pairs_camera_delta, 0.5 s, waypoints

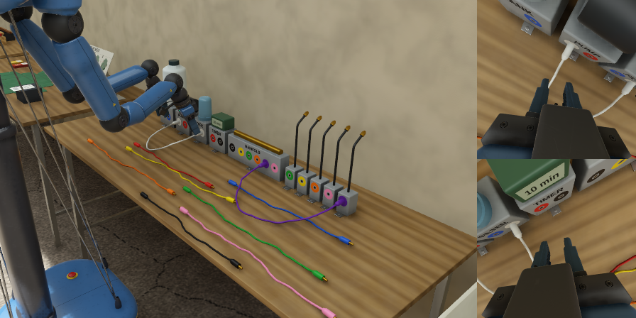R -179 -122 1922, 32 78 54, 39 42 -82, 28. L -341 -206 2095, 15 79 60, 86 20 -47, 28. Base. Camera 822, 0 -90 -43

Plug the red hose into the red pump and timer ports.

R: position x=+20 y=+55 z=-152 rotation rx=-0.8 ry=+29.8 rz=+10.8 | L: position x=-72 y=+21 z=-76 rotation rx=+7.5 ry=-30.3 rz=-15.1 | base forward=+0 left=+0 turn_left=+0.0
